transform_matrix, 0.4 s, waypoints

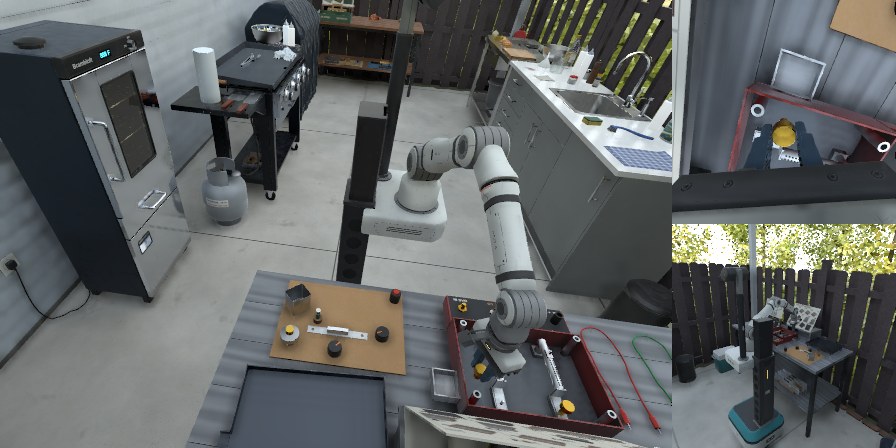R 173 -658 985, 0 0 -100, -39 92 0, 25. Base. Camera -154 -1118 1726, -5 77 -63, 99 12 7
matrix: -0.920 -0.391 0.000 0.173 -0.391 0.920 0.002 -0.658 -0.001 0.002 -1.000 0.985; gripper: 0.025
base: 0.000 0.000 0.000

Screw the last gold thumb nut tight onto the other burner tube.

matrix: -0.732 -0.681 0.008 0.239 -0.681 0.732 0.000 -0.677 -0.005 -0.006 -1.000 0.955; gripper: 0.000
